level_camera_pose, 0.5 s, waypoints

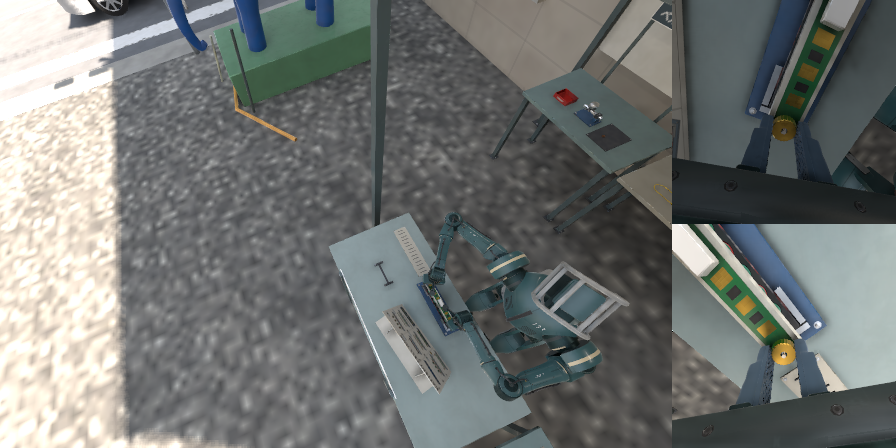R 350 1643 396, 0 100 1, -100 0 6, 23. L 437 1643 180, 0 100 0, 86 0 51, 24. Base. Camera 1743, -11 89 44, 99 12 0
R588911349500600501400500506023 L609911295500600500586500551024 B500500500

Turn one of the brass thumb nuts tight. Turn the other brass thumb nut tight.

R587911349500600500401500484038 L609911295500600500572500569039
